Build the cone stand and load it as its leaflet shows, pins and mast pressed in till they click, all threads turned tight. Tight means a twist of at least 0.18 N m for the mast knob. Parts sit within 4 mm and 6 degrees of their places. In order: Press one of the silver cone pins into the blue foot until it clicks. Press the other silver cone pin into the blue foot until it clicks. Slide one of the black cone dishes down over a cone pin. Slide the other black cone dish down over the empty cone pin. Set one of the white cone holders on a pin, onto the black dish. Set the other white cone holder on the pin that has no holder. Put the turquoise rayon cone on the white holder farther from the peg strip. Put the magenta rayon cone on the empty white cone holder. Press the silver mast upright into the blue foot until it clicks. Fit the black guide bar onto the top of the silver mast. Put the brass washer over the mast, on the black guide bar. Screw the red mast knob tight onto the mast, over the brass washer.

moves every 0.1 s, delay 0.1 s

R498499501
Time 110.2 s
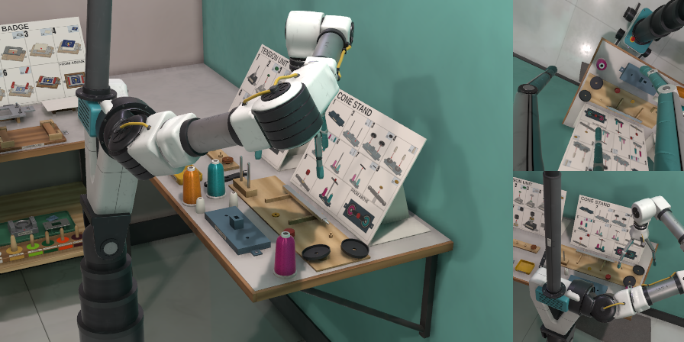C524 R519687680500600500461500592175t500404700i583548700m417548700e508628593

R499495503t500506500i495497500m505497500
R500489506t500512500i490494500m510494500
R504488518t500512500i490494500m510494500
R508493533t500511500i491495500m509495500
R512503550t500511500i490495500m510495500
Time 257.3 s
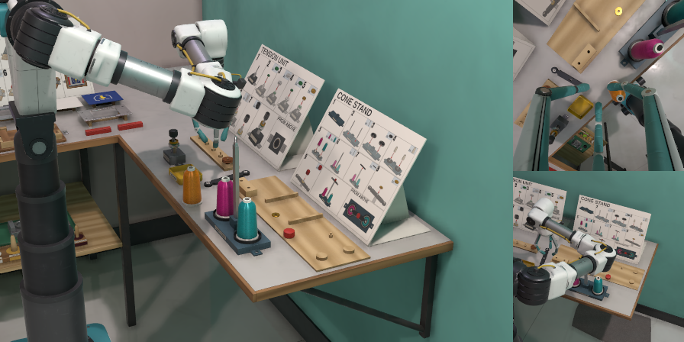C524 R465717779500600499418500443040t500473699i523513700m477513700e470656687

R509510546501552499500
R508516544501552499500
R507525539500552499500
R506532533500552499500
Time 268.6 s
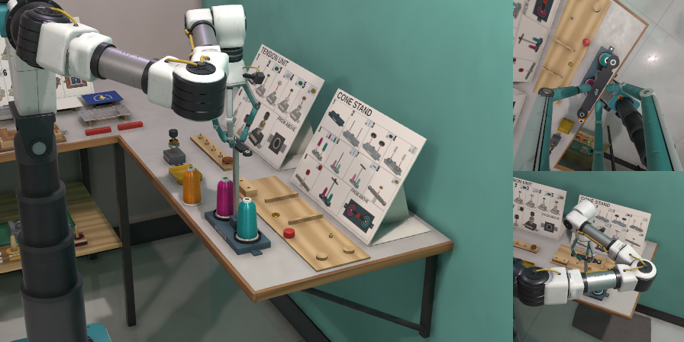C524 R480693723502600499410501456032t500477700i519511700m481511700e466631634

R520481518t500501500i499500500m500499500
R533492528499500501500m499500500
R542507536t500498501i502501501
R546521538500500501500
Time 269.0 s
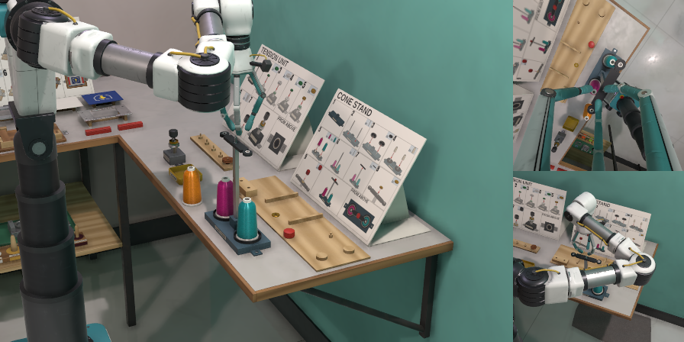C524 R485688728502600499410501456027t500480700i517510699m482510699e469628639

R542537535
R535552529
R527564522
R520572517e499530518
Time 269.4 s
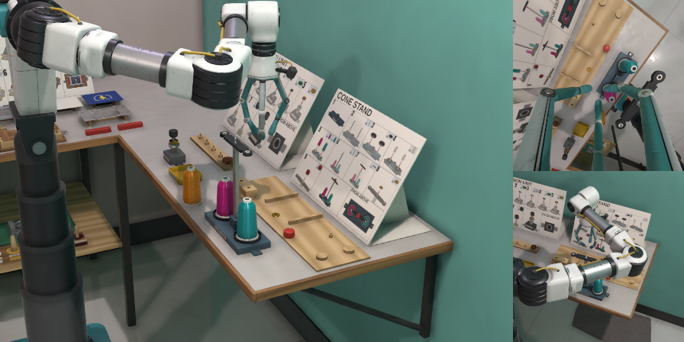C524 R499698739499600499410499456029t500479700i518510700m482510699e473633653

R513576512501500499500
R508578508
R505576505
R502572503
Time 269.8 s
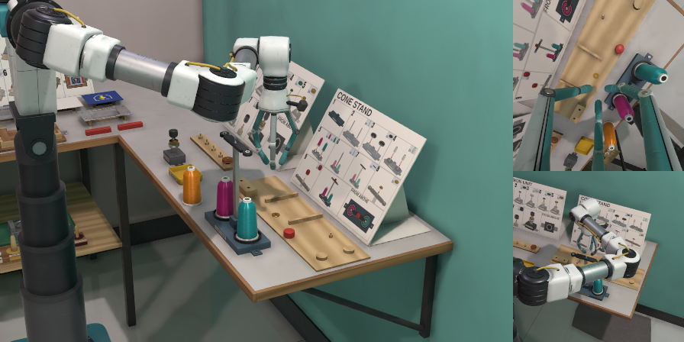C524 R505721744499600499410499456029t500479700i518510700m482510699e473643659

R501561502
R499547501
R499530500
R498516500
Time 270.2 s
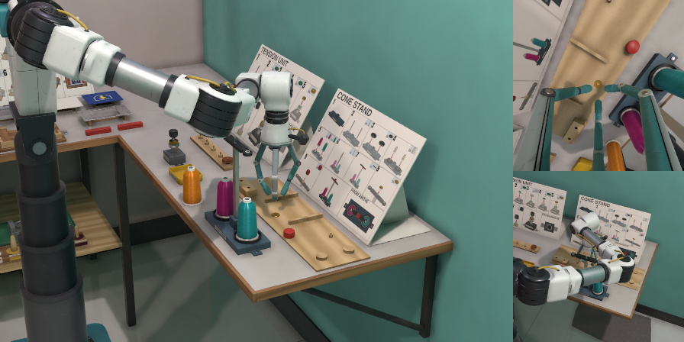C524 R506742745499600499410499456029t500479700i518510700m482510699e471652662

hold
R498501500500500500500
R499499501
hold
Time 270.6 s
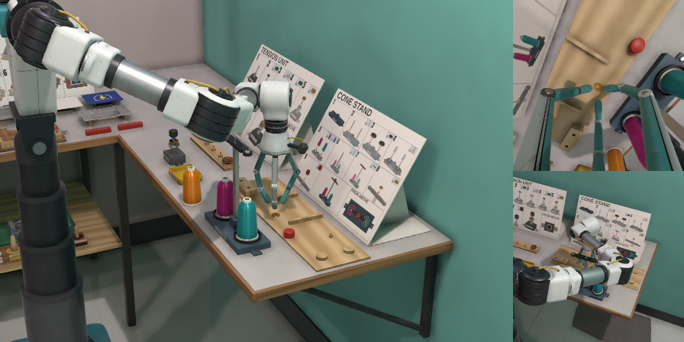C524 R506747745500600499410500456029t500479700i518510700m482510699e470654663

hold
hold
R499506500
R500514500501499500500
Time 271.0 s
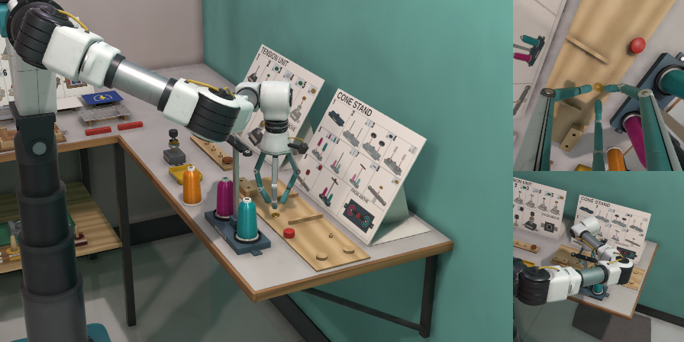C524 R506747745500600499410499456029t500479700i518510700m482510699e470654663

R500521501
R500521501
R499515501
R499508501
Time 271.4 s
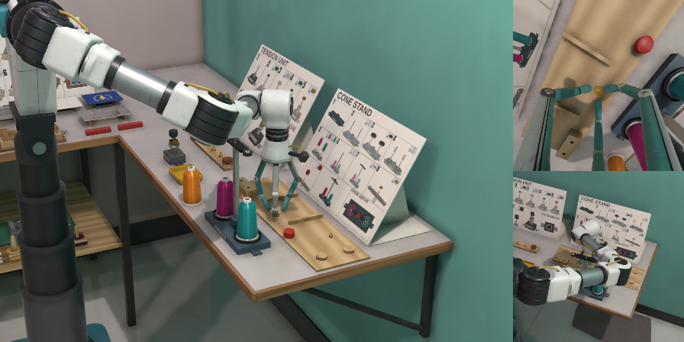C524 R506752745499600500411499455029t500479700i518510700m482510699e469657664

hold
hold
hold
Rt500505500i496497500m504498500
hold
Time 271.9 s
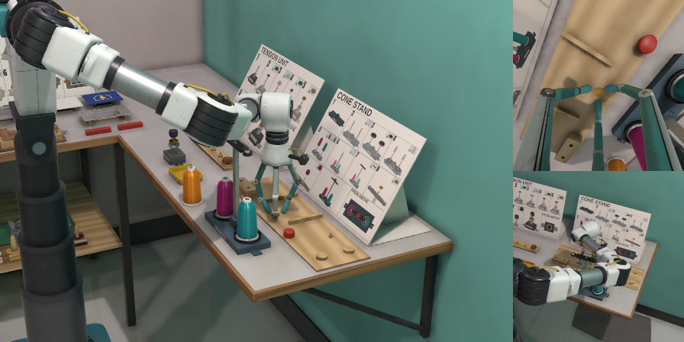C524 R507754745500600500411500455029t500479700i518511699m482510699e469658664

Rt500505500i496497500m504498500
Rt500505500i496497500m504498500
Rt500505500i496497500m504498500
Rt500505500i496497500m504498500
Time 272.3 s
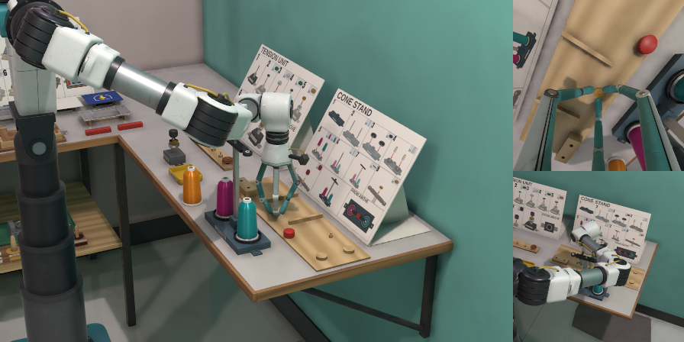C524 R507754745500600500411500455017t500485700i513508699m487508699e469658664

R498500500t500501500i499499500m501500500
Rt500504498i494497498m505497498
hold
Rt500505498i494497498m505497498
hold
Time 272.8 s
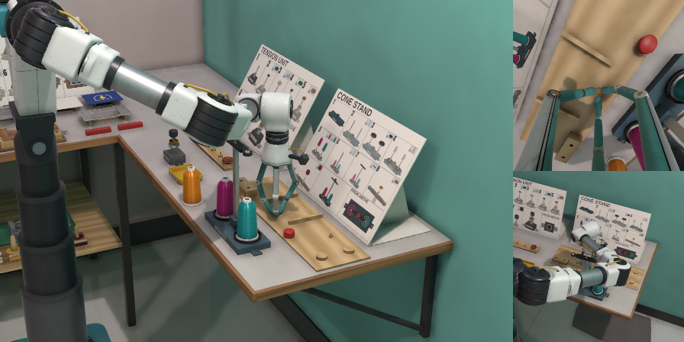C524 R507754745500600500411500455009t500490698i510506699m490506699e469658664

Rt500502500
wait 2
R498493500
R498483500
R498465500
R498448500e507475488
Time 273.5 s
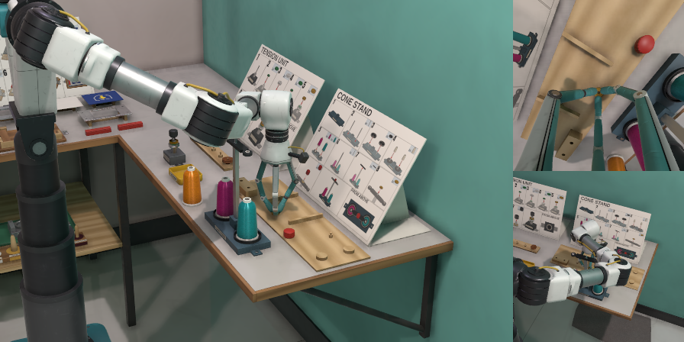C524 R506752745500600500411500455009t500490699i510505699m490505699e469657664

R496435498
R495426497
R492422495
R490421494
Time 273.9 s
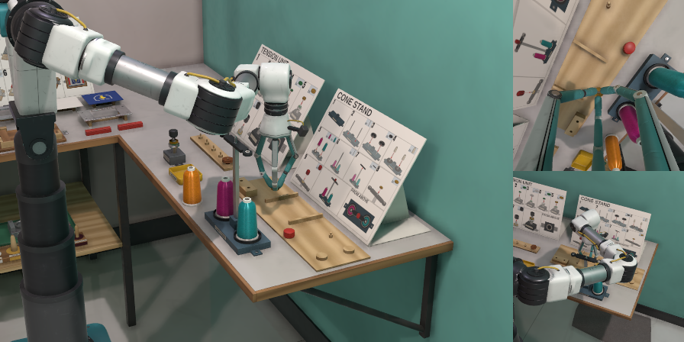C524 R506732744500600501411500455008t500491699i510505699m490505699e471649660

R486422490499500500500
R481423487
R474427481e499467474
R467434476
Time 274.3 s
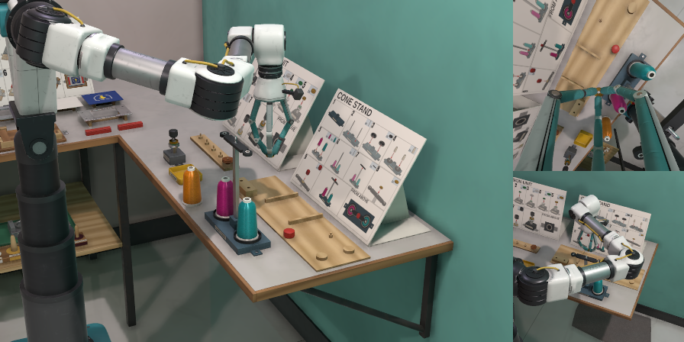C524 R502710741501600501411501455008t500491699i510505699m490505699e473639654

R459444469
R454454465
R455468465
R461479471
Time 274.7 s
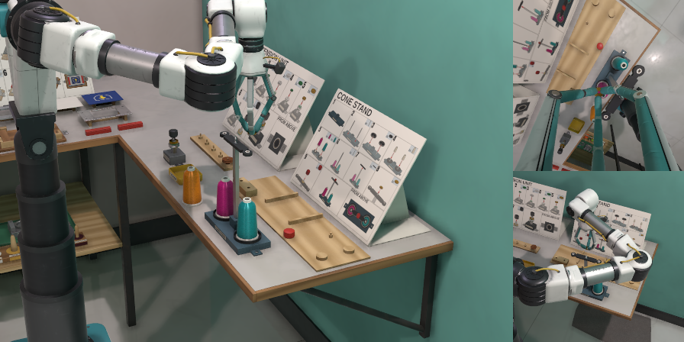C524 R489689731501600501411501455008t500491699i510505699m490505699e471630643

R473495480
R484505489
R492508496
hold
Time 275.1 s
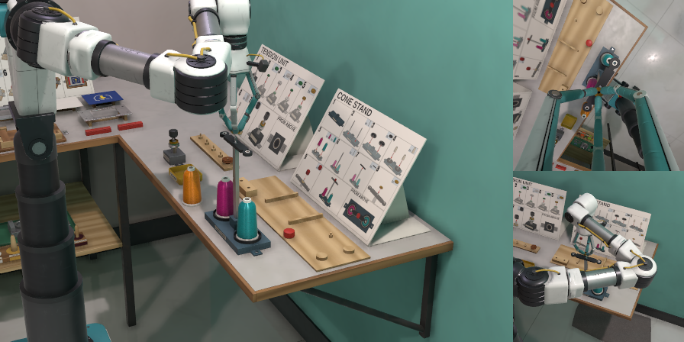C524 R481687724501600500411501455008t500490699i510505699m490505699e467628635

hold
hold
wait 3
R499500500
R500502499
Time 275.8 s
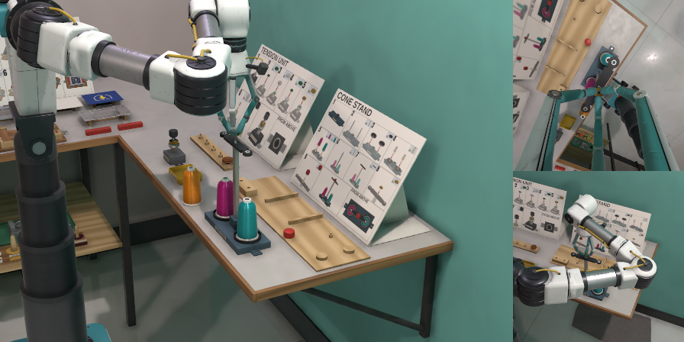C524 R481688724500600500411500455008t500490699i510505699m490505699e467629635

R501504499
R501505500
R500505500
R499506501
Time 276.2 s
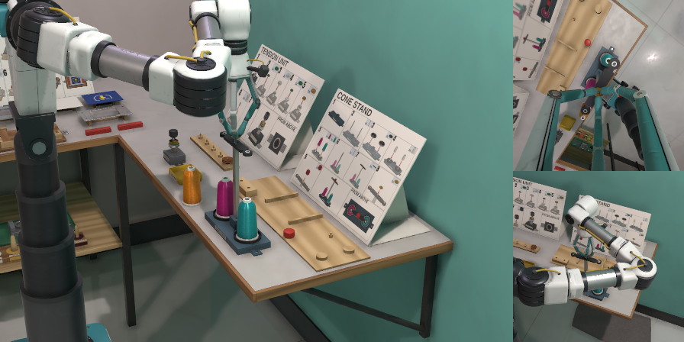C524 R481690724500600500411500455008t500490699i510505699m490505699e467629634

R498506501
R498507500
R498506500
hold
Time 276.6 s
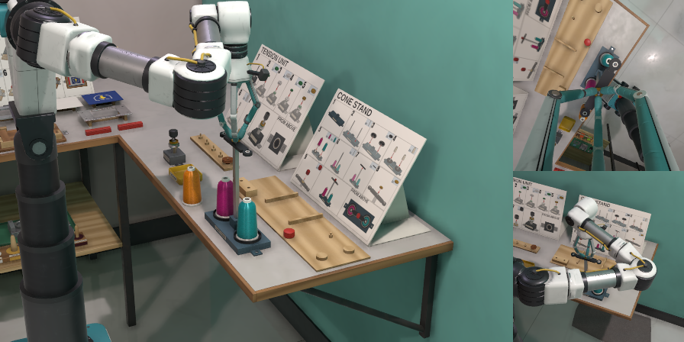C524 R481692724500600500411500455008t500491699i510505699m490505699e466630634

hold
hold
R499499501t500501499i498499499m503499499
R499498501t500495500i503502500m498502500
Rt500488501i509505501m492506501
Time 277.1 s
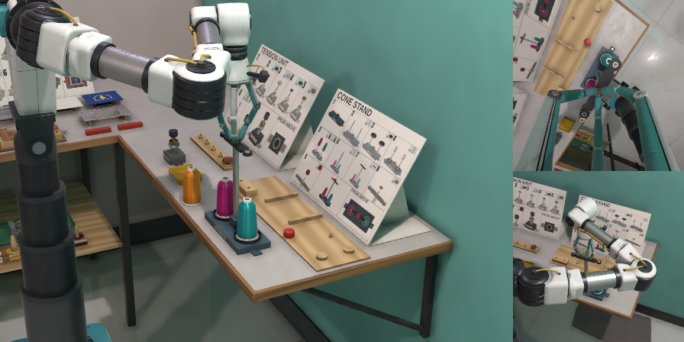C524 R481693723500600500411500455009t500490699i510506699m489505699e466631634

R499496501t500486501i511507501m489507501
R499490501
R502484500i504502500
R512481497
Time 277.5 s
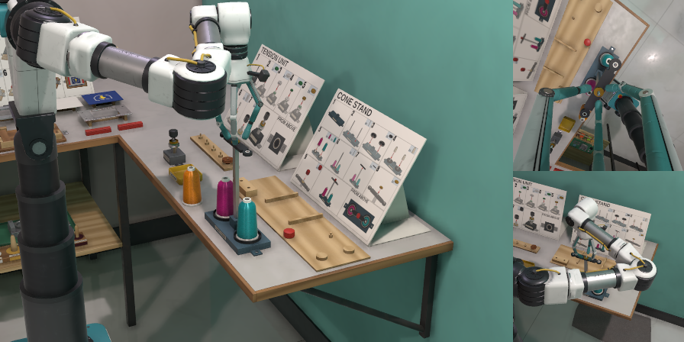C524 R481692723500600500411500455032t500477699i519511700m481511700e466630634

R525483494
R541492490500501500500e499494497
R552503488e500498500
R555519487e500504501
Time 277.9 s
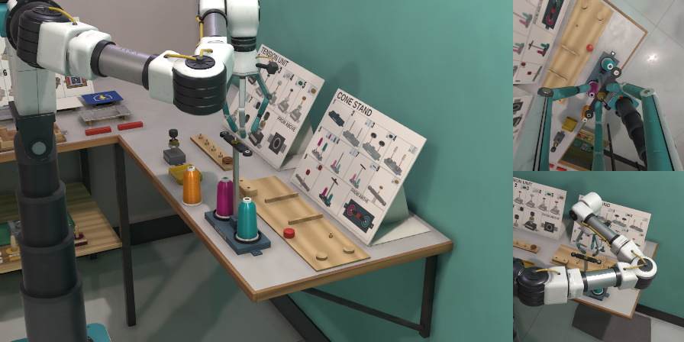C524 R486687722500600500411500455036t500476699i521512700m479512700e467628634

R552532488
R543547489500501499500
R534558491
R525567494
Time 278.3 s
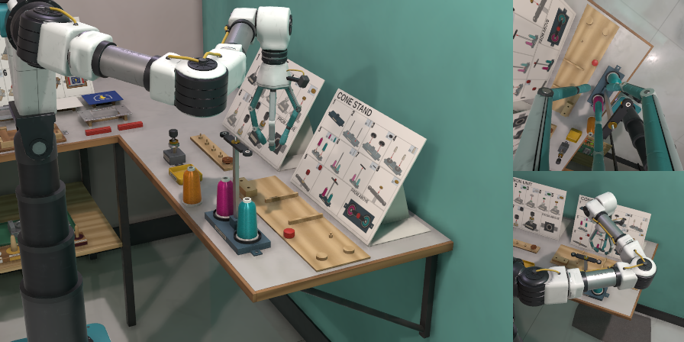C524 R506696718499600500410499456036t500476699i521512700m479512700e467630635

R518571496
R512574497500501499500
R508574498e497527508
R504570499
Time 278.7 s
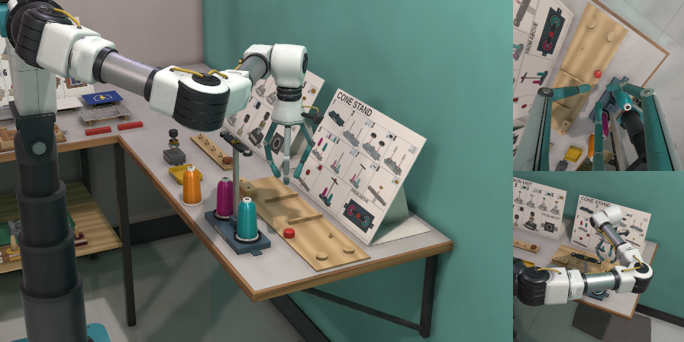C524 R513718716499600500410499456036t500476699i521512700m479512700e466639638

R502563499
R500549500
R499536500
R499520500500501499500
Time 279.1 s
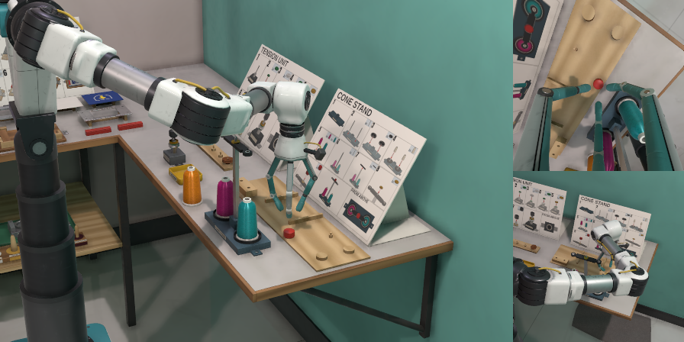C524 R515740716499600500410499457036t500476699i521512700m479512700e466647641

R499509500
hold
hold
hold
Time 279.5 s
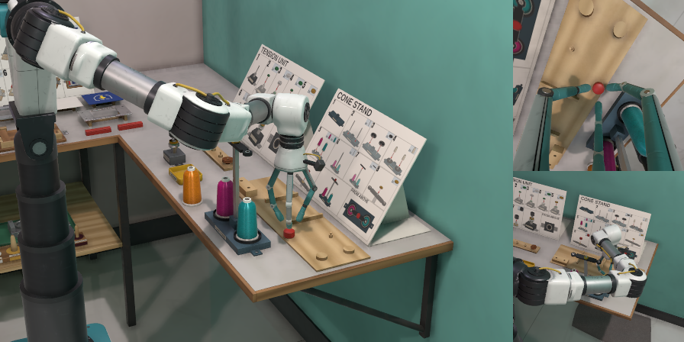C524 R515745716500600500409500458036t500476699i521512700m479512700e465650642

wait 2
R498507501
R498514501500499499500
R498521501
R498521501
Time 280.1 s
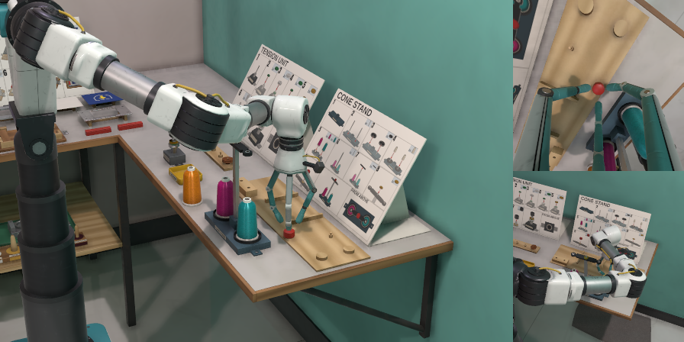C524 R515747716500600500409500458036t500476699i521512700m479512700e465651642

R498515501
hold
hold
hold
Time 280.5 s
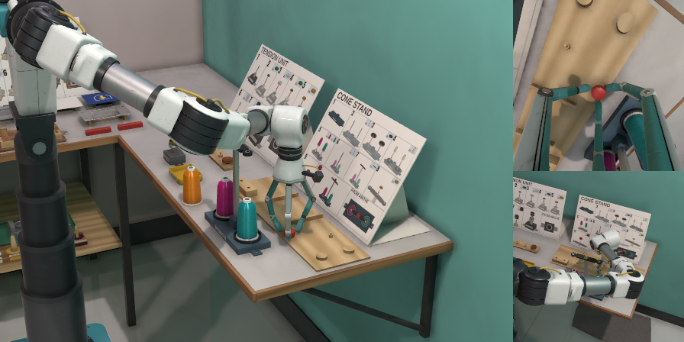C524 R514753716500600500410500457036t500476699i521512700m479512700e464653643

hold
Rt500505500i495498500m505497500
Rt500510500m509495500
Rt500504500i496497500m504497500
Ri496497500m501500500
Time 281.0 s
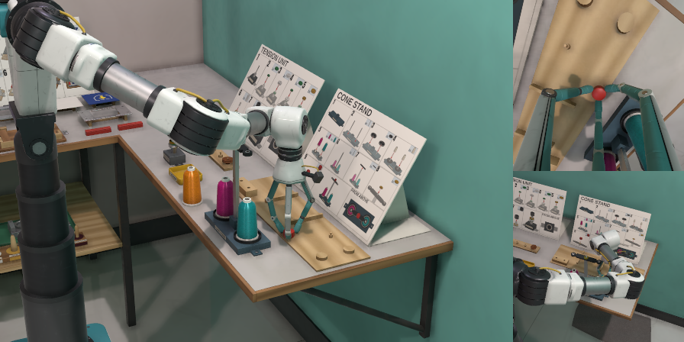C524 R514753716500600500410500457026t500481699i518511700m483510700e464653643

Rt500503499i494496498m505497498
Rt500506499i494497498m507496498
Ri496498498m506497498
hold
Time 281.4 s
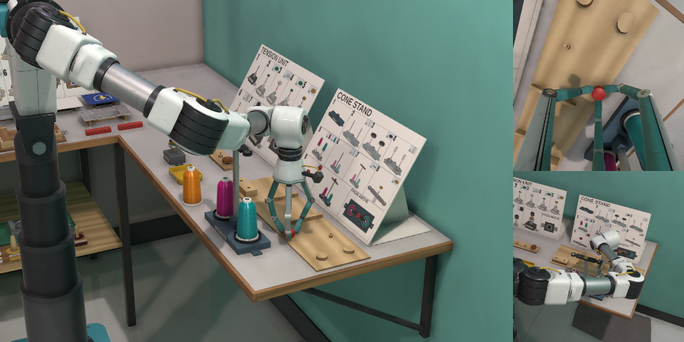C524 R514753716500600500410500457024t500482700i516510700m484509700e464653643

Rm505496498
hold
hold
R499491500500499500500
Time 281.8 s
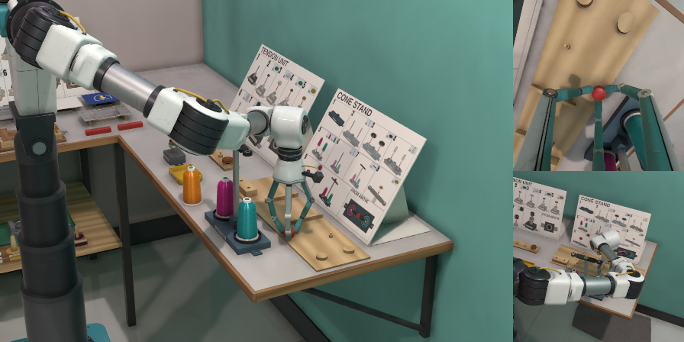C524 R514753716500600500410500457024t500482700i517510699m484509699e464653643

R499481500500497500500
R498463501500491500500
R497448501500484500500
R495435501500478500500
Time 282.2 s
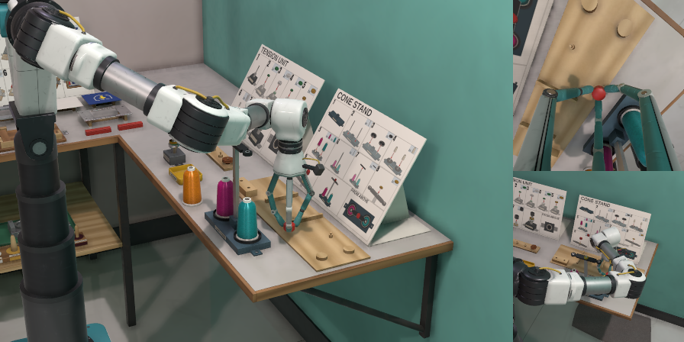C524 R514746716501600500412501452024t500482700i516510699m484509699e465651642

R494426502500474500500e504466486
R491422502500472501500e505464489
R487420503499471501500
R481421504499470501500i495496498m506496498
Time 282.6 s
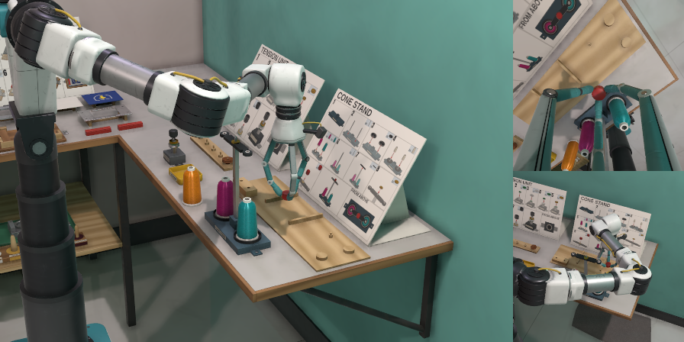C524 R513724716501600501429501429024t500482700i516510699m484509699e466641638

R475423506499470501500t500505498i494496498m507496498
R467428508500471501500
R458434510500471501500
R448444512500471500500m507495498
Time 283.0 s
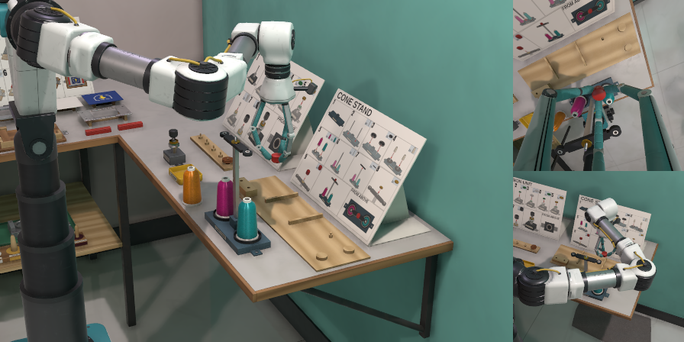C524 R505699718500600501456501410023t500482699i516510699m484509699e467631635

R442455513499472500500e499481494
R444468513499476501500
R451479512499480501500
R466494509
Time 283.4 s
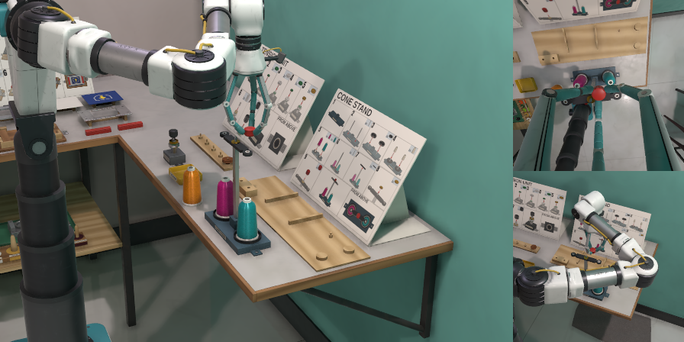C524 R488686722501600500484500401023t500482699i516510699m484509700e467625633

R480505505500493501500i496496499m506496498
R490508502t500504499i496497499m505497498
hold
hold
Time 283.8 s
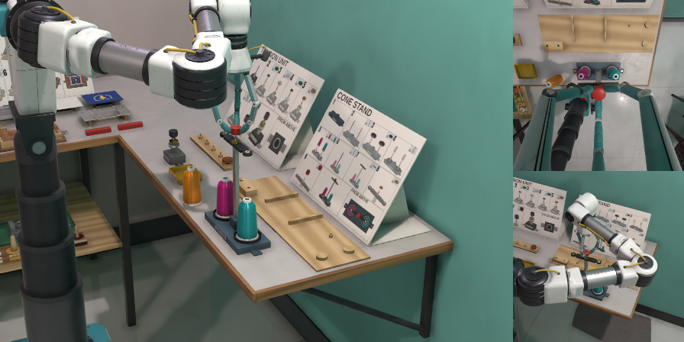C524 R481686724500600500493500400024t500482699i517510699m484509700e467625634

hold
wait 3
R499500501t500508498i491494497m510493497
R499502501t500509497i489493496m512492496
R498504501i489493496
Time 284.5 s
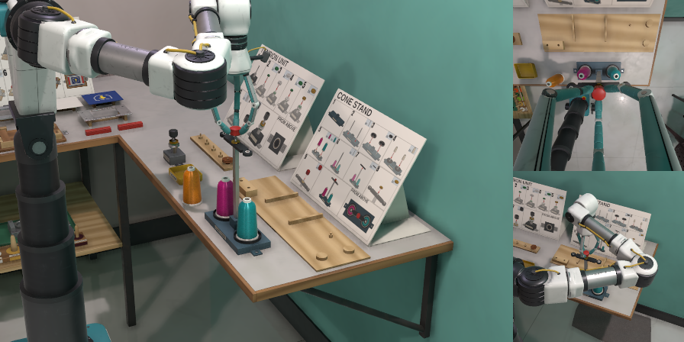C524 R481687724500600500493500400023t500482699i516510699m484509699e467625634

R498505501t500509497
R498505501
R499505501
R499505501
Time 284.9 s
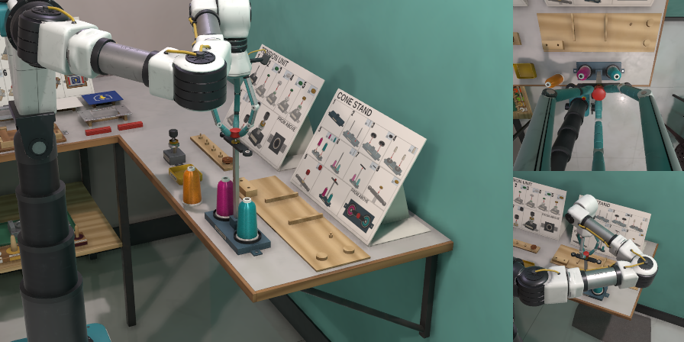C524 R481689724500600500493500400023t500483699i516510699m485509699e467626634

hold
hold
hold
hold
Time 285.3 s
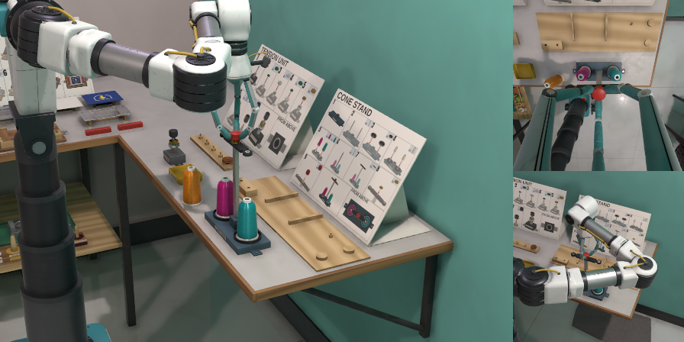C524 R481690724500600500493500400023t500483699i516510699m485509699e467627634

R498499500500523500500
R499499500500547500500
R499498501500566500500t500510497i488493496m512491495
R499498501500573500500t500509497i489494496e499498498
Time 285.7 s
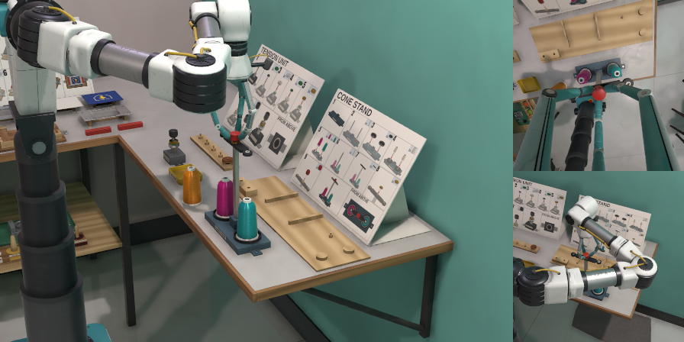C524 R481690724500600501465500406023t500483699i516509699m485509699e466627634

R499498501500575500500
R499498500500576500500
R499498500500576500500t500510497i487493496m513490495
R499499500500576500500t500512496i485492495m515489494
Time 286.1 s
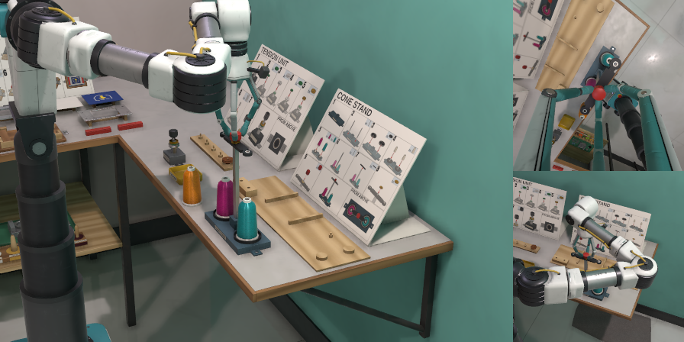C524 R481690724500600501407500463023t500483699i516509699m485509699e466627634

R499499500500576500500t500513496i484491494m517488493
R499499500500576500500e499499499
R499498500500576500500
R498498500500576500500
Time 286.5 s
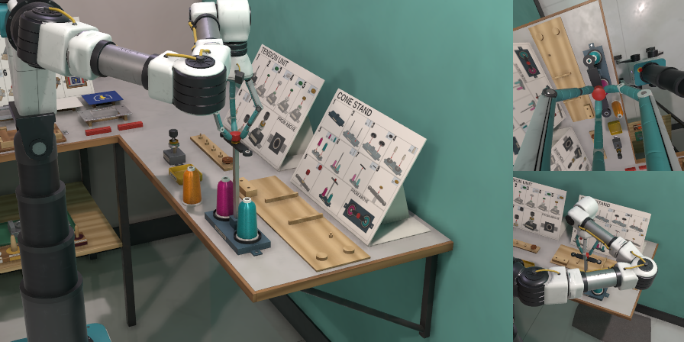C524 R481690724500600501410500544022t500483699i516510699m485509699e466628634

R498499500500576500500
R498499500500576500500
R498499500500576500500
R498499500500577500500e499500499
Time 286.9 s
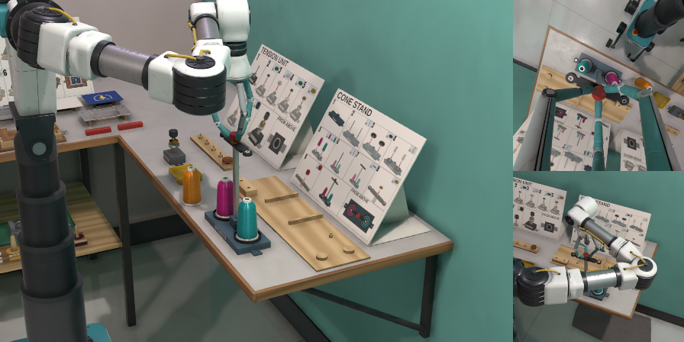C524 R481690723501600500473500596022t500483699i516510699m485509699e466628634

R498499500500577500500
R498499500500576500500
R498499500500576500500
R498499501500576500500e499500498
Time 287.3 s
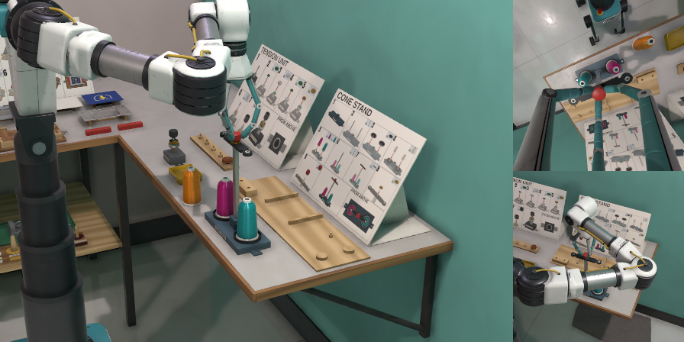C524 R481690723501600500546500589022t500483699i516510699m485509699e466629634

R498499501500576500500
R498499501501576500500
R498499501501576500500
R498499501501576500500
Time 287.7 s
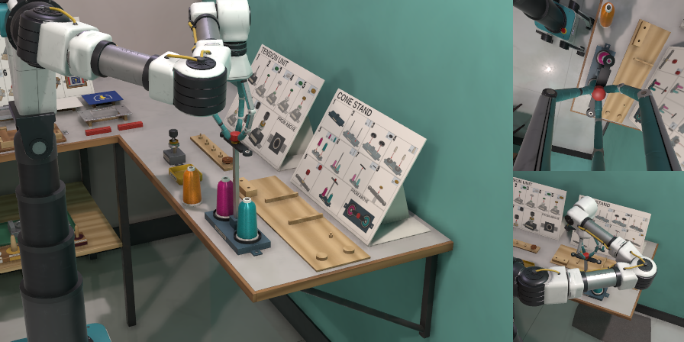C524 R481691723500600500599500515022t500483699i516510699m485509699e467629634

R498499501500576500500e499500498
R498499501500576500500
R499499501500577500500
R499499501500573500500
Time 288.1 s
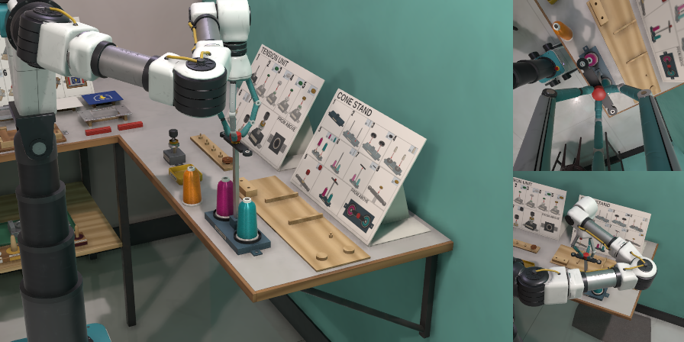C524 R481691724500600500577500436022t500483699i516510699m485509699e466629634

R499499501500553500500
R498499501500530500500t500511497i487492495m514490494
Rt500508498i489494497m511491496
hold
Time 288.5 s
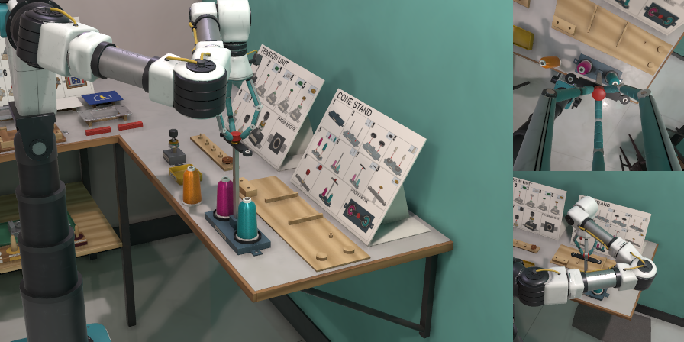C524 R481691724500600500533500406022t500483699i516509699m485509699e466630634

hold
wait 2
R499499501500495500500t500504499i494497498m506496498
R499499501500487500500t500501500i500500501m500500501
R498499501500468500500t500499500i501500500m499500500e499496498
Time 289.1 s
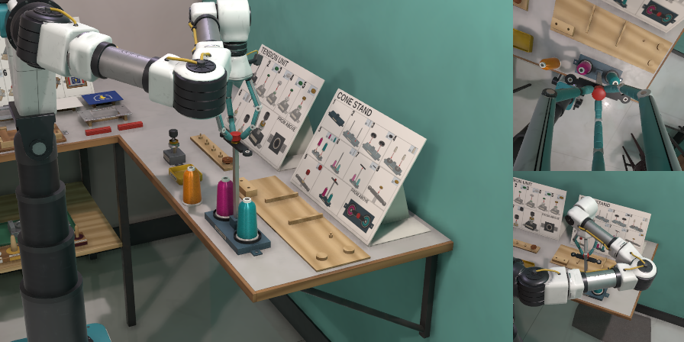C524 R481691724500600500530500405023t500483699i516510699m485508699e466630634

R498500500500449500500t500498500i502500500m499501500
R498499500500435500500t500497500i502501499m499501499
R499499500500429500500t500497500i502501500m498502500
R499499500500426500500i502501500
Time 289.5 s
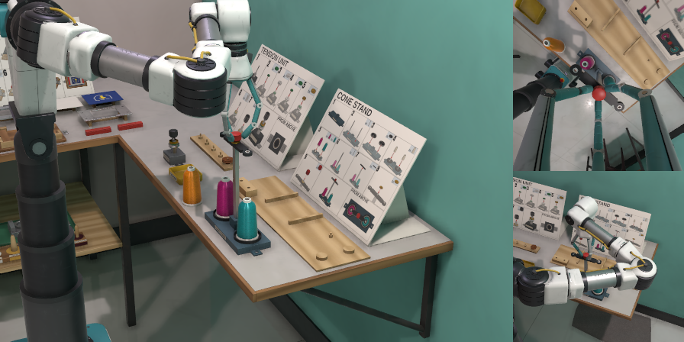C524 R481691724500600500570500429028t500480699i518511700m483509700e466629634

R499499500500425499500t500498500m497502500
R499499500500425499500e498497496
R499499500500425500500
R499498500500425500500t500499500
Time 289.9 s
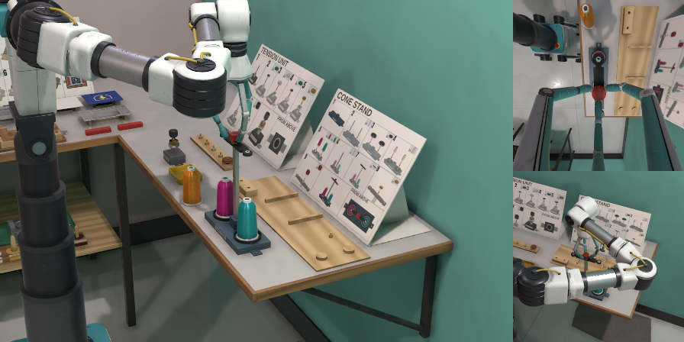C524 R481691723500600500600500503033t500477699i520512700m480512699e466629634

R499499501500425500500
R499499501500425500500
R499499501499425500500e500497499
R499499501499425499500
